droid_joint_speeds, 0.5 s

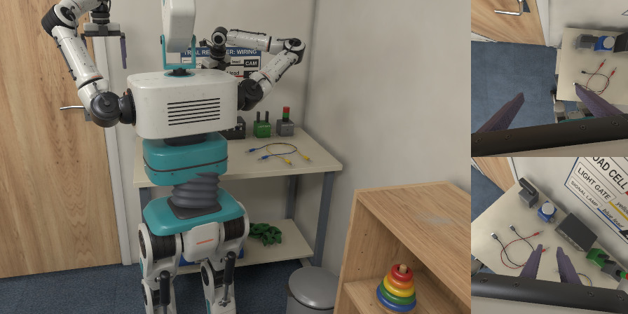R joints 139 60 -113 120 104 -86 36, 430 -262 297, 33 0 -94, 33 -94 12, 36. L joints 145 18 -128 65 -39 101 -147, 484 174 421, 0 0 -100, 0 -100 0, 128. Torso joints 387. Base. Camera -1088 358 701, 82 -40 -41, -43 -90 2

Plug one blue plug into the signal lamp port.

[-0.19, 0.08, 0.00, -0.01, -0.09, 0.01, 0.47, 0.72, 0.00, 0.00, 0.00, 0.00, 0.00, 0.00, 0.00, 0.00, -0.001, 0.000, 0.000, 0.000]
